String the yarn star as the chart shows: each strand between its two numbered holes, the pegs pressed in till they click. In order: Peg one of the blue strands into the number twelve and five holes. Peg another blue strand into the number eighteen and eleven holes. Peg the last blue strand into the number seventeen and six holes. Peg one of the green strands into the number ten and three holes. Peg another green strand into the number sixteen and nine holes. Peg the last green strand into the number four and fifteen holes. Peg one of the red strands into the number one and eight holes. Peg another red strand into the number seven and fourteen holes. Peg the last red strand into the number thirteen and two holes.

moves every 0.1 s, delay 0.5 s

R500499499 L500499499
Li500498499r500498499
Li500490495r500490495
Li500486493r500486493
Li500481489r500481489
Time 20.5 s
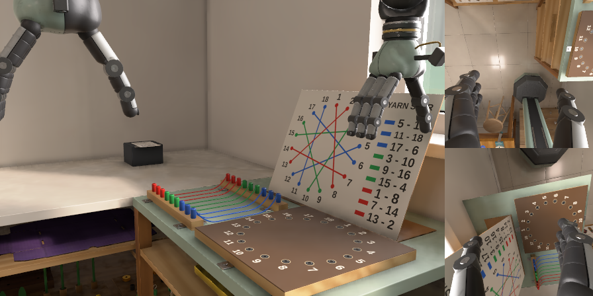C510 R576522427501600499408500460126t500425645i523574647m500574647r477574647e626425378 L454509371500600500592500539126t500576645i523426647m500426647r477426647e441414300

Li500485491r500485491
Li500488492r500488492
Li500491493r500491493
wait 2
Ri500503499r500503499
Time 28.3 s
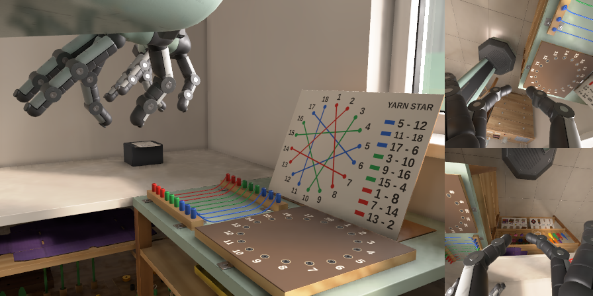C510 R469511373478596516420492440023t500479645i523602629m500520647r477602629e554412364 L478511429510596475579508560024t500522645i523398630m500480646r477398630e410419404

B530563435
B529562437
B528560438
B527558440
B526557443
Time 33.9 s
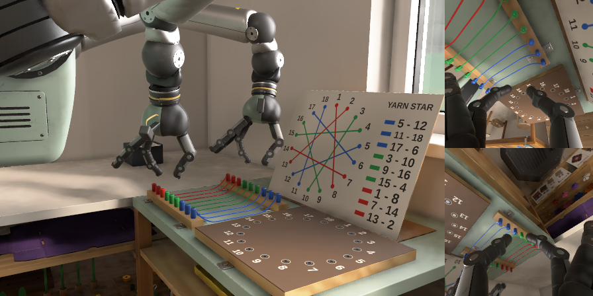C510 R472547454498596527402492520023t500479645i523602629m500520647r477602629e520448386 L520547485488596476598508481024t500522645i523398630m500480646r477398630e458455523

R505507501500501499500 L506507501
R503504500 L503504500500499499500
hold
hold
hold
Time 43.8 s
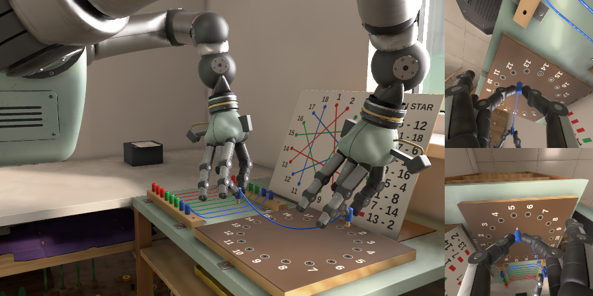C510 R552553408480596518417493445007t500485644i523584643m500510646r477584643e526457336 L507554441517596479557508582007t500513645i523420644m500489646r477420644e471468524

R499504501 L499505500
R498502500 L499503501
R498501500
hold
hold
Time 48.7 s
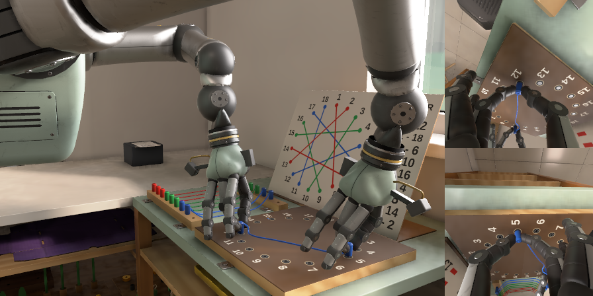C510 R552569409480596517419493442005t500487644i523579645m500510646r477579645e530467338 L508568435518596480552508585005t500512644i523422645m500489646r477422645e477478518

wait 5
R499502499t500523487i500501499m500464476r500501499 L499503500t500485493m500524488
R499500499t500512494i500510495m500479488r500510495 L499501500t500499499m500503499e501498498
Rt500498500i500520488m500500499r500520488 L499501500t500501500m500501500e501498498
Rt500492501i500518488m500510501r500518488 Lm500501500e501500498
Rt500491501i500514489m500511501r500514489 Lt500501500m500500499
R498498501t500492501 L498498500
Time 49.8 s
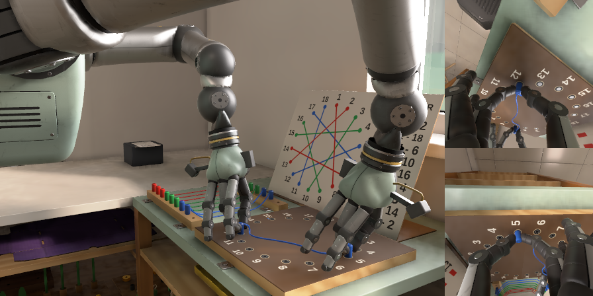C510 R552569409480596517419493442005t500487643i523579645m500510646r477579645e530467339 L508569435519596480552508585005t500512643i523422645m500489646r477422645e477478518

R498493501t500496501m500503500 L498493500t500504500m500497500
R498487501t500499500 L498488501t500507500i500489494m500493500r500489494
R497478501500501500500 L498479503500501499500t500508500i500486492r500486492
R494472501500502500500t500501500 L499472508500503500500t500505501i500486492m500496500r500486492
R485474503500506500500 L501474525500509500500t500502501i500489493r500489493
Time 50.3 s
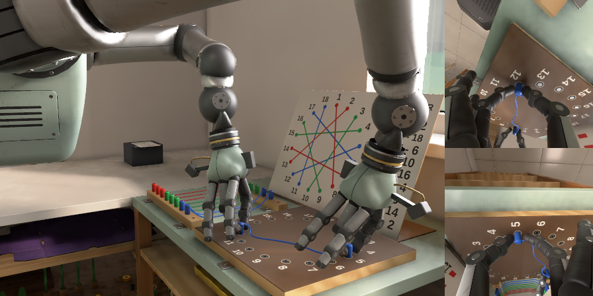C510 R552570409479596517419493442018t500481644i523598633m500517646r477598633e530467338 L508569435518596480552508585010t500514644i523422645m500486647r477422645e477477518

R475481505500510500500 L502481541500514500500i500491493r500491493
R469489508500512500500 L504490548500517500500i500492494r500492494
R465495511500513500500 L507496549500518500500i500494495r500494495e470496529
R462499513500513501500 L510499546500519500500
R460500515500513501500 L512499543500519500500
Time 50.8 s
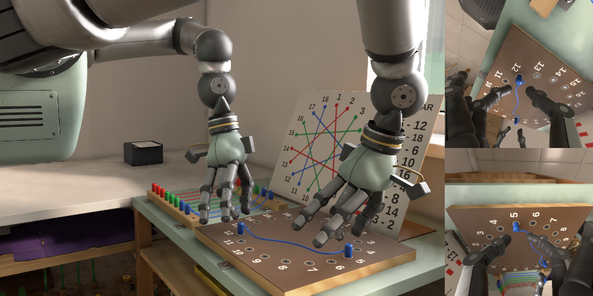C510 R551561409480596518418493443025t500478645i523603629m500521646r477603629e528463336 L508560437518596480554508584023t500521644i523409638m500480646r477409638e475472520

R459500518500513501500e503500508 L513499539500518500500i500497497r500497497
R457499522500513500500 L514500537500518500500
R456499526500513500500 L515500533500519500500i500496496r500496496
R456499528500513501500 L516500530501519500500
R457500531500513501500 L516499526501518500500
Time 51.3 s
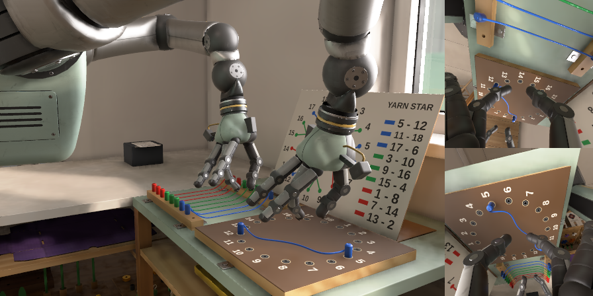C510 R534555414484596521407493463024t500478645i523603629m500521646r477603629e526463330 L511555461511596475577507563024t500522645i523399631m500480646r477399631e459469536

R459500534500513500500e508495549 L515499521500517499500
R460500537500513500500e505493556 L514500517500517499500
R461499539501512500500e501495559 L512500514501517500500
R464500540501511501500e496498560 L511500510501516500500
R467501539500511501500 L509501507500515499500
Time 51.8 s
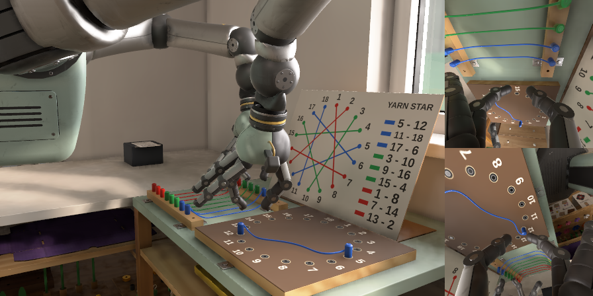C510 R511555427490596524401493487024t500478645i523603629m500521646r477603629e529463340 L520555481501596473594508532024t500522645i523400632m500480646r477400632e456467538

R473504535500510500500 L506504505500514500500
R478507531501508500500 L504507503501512500500
R485511523501506500500 L502511501501508500500
R490514515500504500500 L501515500500505500500
R495515507 L500516499
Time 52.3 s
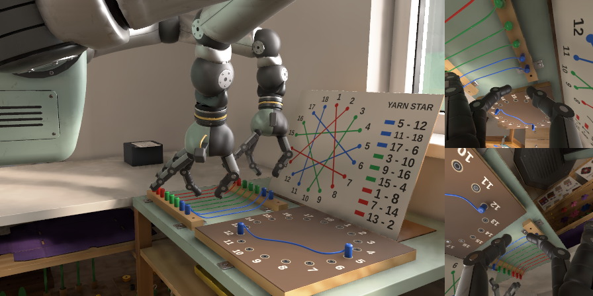C510 R491555448496596526401493510024t500478645i523603629m500521646r477603629e531460371 L528555490492596474600508500024t500522645i523400632m500480646r477400632e463464531

R498516501 L499516499500501499500
R500514499501500500500 L499513499
R500511499 L499510499
R499507499 L499507498e504502496
R499504499 L499504499
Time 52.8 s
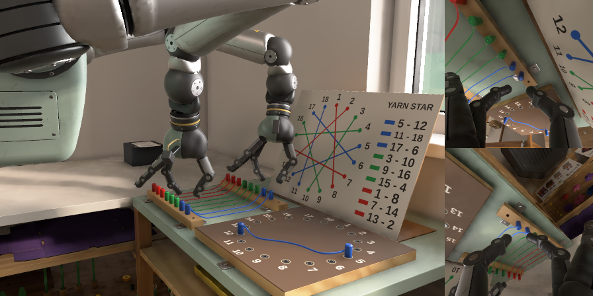C510 R480560464499597526403493524024t500478645i523603629m500521646r477603629e526464394 L530561492487596476598508481024t500522645i523400632m500480646r477400632e469465526

L499501499
hold
hold
hold
hold
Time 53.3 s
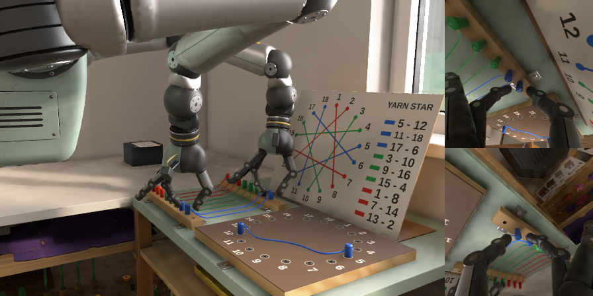C510 R480568464499596526403493525024t500478645i523603629m500521646r477603629e526469396 L530568492488596475598507480024t500522645i523400632m500480646r477400632e470469526

R500499498
R500500497
hold
hold
hold
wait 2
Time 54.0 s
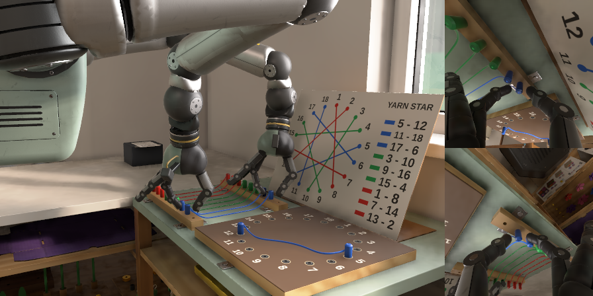C510 R480568464499596527403493525024t500478645i523603629m500521646r477603629e526469395 L530568492488596476598507480024t500522645i523400632m500480646r477400632e470468525

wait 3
Rt500503500m500497500 Lt500497500i500497497m500502500r500497497
Rt500504500m500495500 Lt500495500m500504500
Rt500504500 Lt500495500
Rt500504500m500495500 Lt500495500m500504500
Rt500504500m500495500 Lt500495500m500504500
Rt500504500m500495500 Lt500495500m500504500
Rt500504500m500495500 Lt500495500m500504500
Rt500499500m500499500 Lt500499500m500501500
Rt500503498i500499501m500494497r500499501 Lt500496498i500497498m500506497r500497497
Rt500507497i500494505m500488494r500494505 Lt500493496i500501500m500513494r500501500
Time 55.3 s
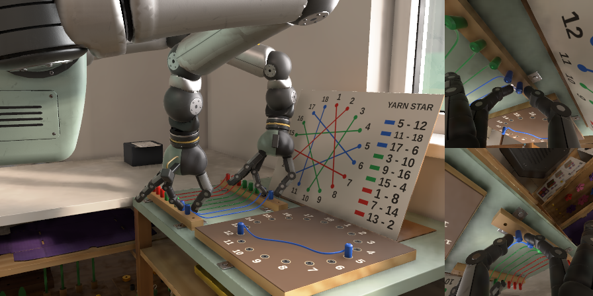C510 R480568464499596527403493525015t500482645i523603629m500516646r477603629e526469395 L530568492488596476598507480015t500517645i523401632m500484646r477401632e470468525

Rt500511496m500485493 Lt500490495i500504503m500516493r500504503
Rt500510496i500494505r500494505 Lt500489496i500506505r500505504
Ri500494505r500494505 Lt500490496i500506505r500504503
Ri500494505r500494505 Li500507505
Ri500493505r500493505 Li500506504r500502501
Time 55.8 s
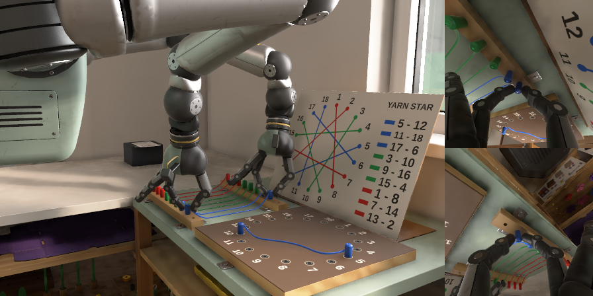C510 R480568464499596527403493525009t500485645i523603629m500512647r477603629e526469395 L530568492488596476598507480009t500513645i523401632m500486646r477401633e470468525

Li500505503
Li500505503r500502501
R499498499i500497502r500496502 Li500505503r500504502
R499497499i500496502r500496502 L499497499i500505503r500505503
R500496499r500496502 L499495499
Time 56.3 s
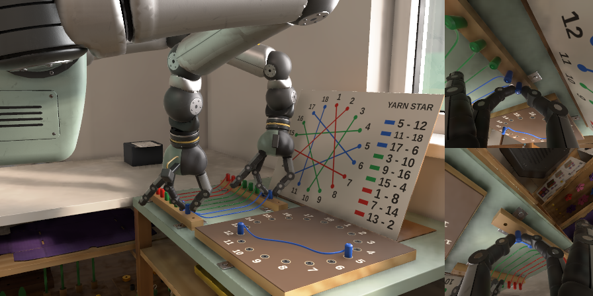C510 R480568464499596527403493525007t500486644i523594637m500511646r477594637e526469395 L530568492488596476598507480007t500512644i523408638m500488646r477409639e470468525

R500495499r500496502 L499495499r500504502
R499494499i500497502m500485494r500496502 L499494499
R499494500i500496502r500496502 L500493499
R499493500 L500492499r500503501
R499490499i500499500r500497501e499492498 L499490499
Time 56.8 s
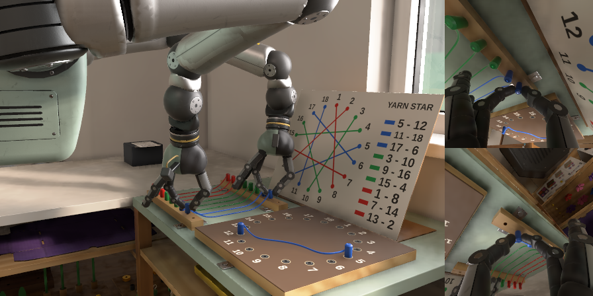C510 R480568464499596527403493525007t500486644i523586642m500511646r477585642e526469395 L530568492488596476598507480007t500512644i523416643m500488646r477415642e470468526

R500484498i500498500e499487495 L499484498
R501476496500501500500e499482491 L500476497r500502501
R505472488500503500500i500497501r500499500e502481482 L506471489
R513473475500506500500 L514473475500502500500
R521480464500508500500 L522479463
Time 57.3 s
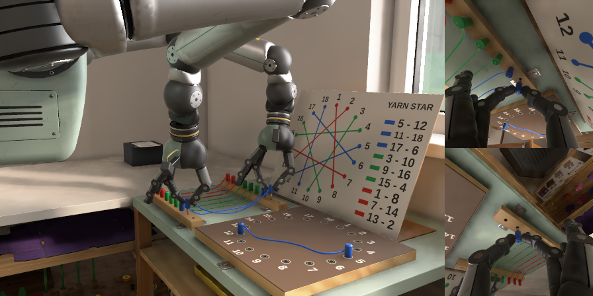C510 R480565464499596527403493525007t500486644i523581644m500511646r477580644e526467395 L530565492488596476598507480007t500512644i523417643m500488646r477420644e469467525

R526489457500510500500 L526489457501503501500
R527496455500511500500 L527496455501503501500
R527499455500511500500e506502445 L527499455500503500500
R526502458499511500500e502502449 L524501458
R523506463499510500500 L520504462500502499500
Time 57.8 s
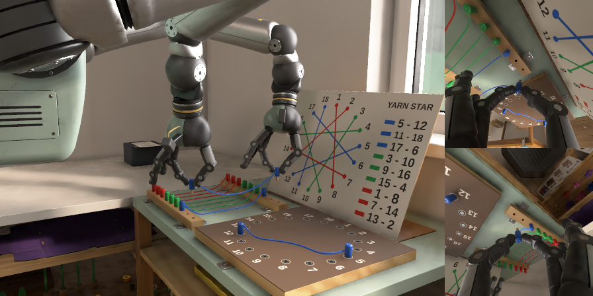C510 R484552457501596527405493531007t500486644i523578645m500511646r477578645e527458386 L534552485488596475597507478007t500512644i523417643m500488646r477422645e471460521

R520510471500508500500 L516509469500502499500
R517514480500506500500 L510515476500502499500
R512517489499503499500 L503517484
R508516497499502499500 L498517492
R504514501 L497513498
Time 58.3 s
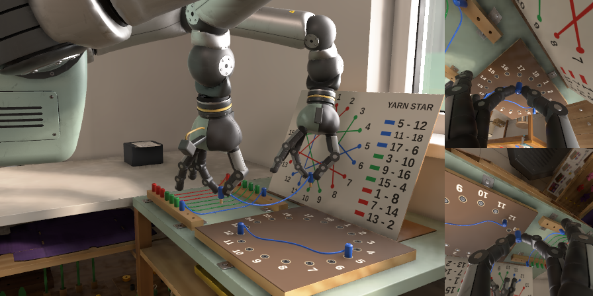C510 R500551433506596526414492550007t500486644i523578645m500511646r477577645e530457358 L549551461485596477596508474007t500512644i523417643m500488646r477422645e484462496

R501511502 L496511500
R499508501 L497508500
R498505500 L498505500
R498503500 L498503500
hold
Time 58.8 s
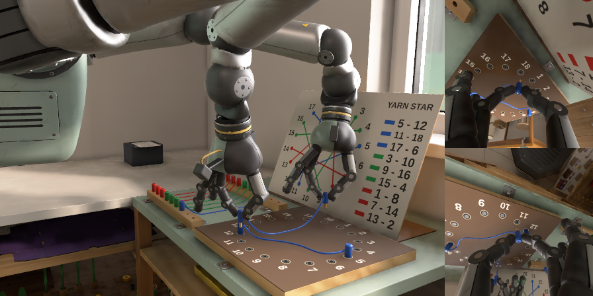C510 R508559425509596525418493557007t500486644i523578645m500511646r477577645e531465345 L553559451485596477595508471007t500512644i523417643m500488646r477422645e489469482

hold
hold
hold
R499499501
R499499502 L497499501
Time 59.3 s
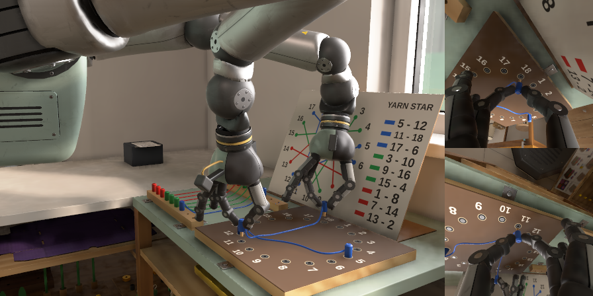C510 R508563425509596525418493557007t500486644i523578645m500511646r477577645e532468346 L552563451486596477596508471007t500512644i523417643m500488646r477422645e489472483

R498499502
hold
hold
hold
hold
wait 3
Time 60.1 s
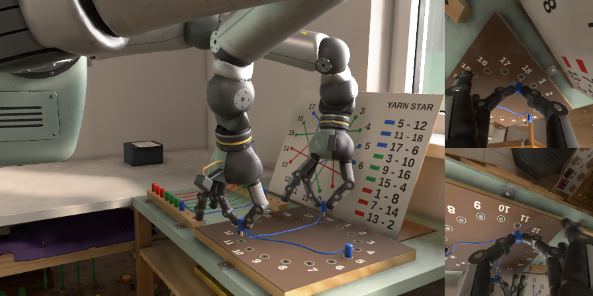C510 R508563425509596525418493557007t500486644i523578645m500511646r477577645e532468346 L552563451486596477596508471007t500512644i523417643m500488646r477422645e489472484

hold
R499502501 L499502500
R499504502 L499505500
R499505502 L499505500
R499504501 L499503501
R498503500 L498503501
R498503500 L498504501
R499504500 L498504501
R499504500 L498504500
R499503500
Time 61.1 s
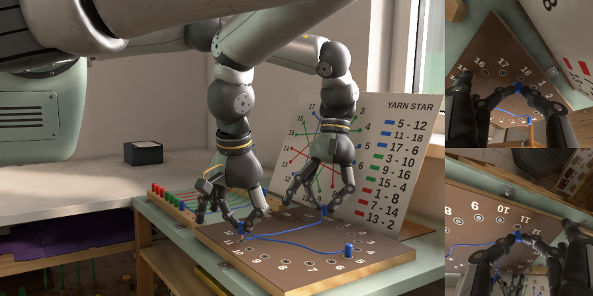C510 R508565426509596525418493557007t500486644i523578645m500511646r477577645e532469347 L553565451486596477596508471007t500512644i523417643m500488646r477422645e489473483

hold
hold
hold
hold
hold
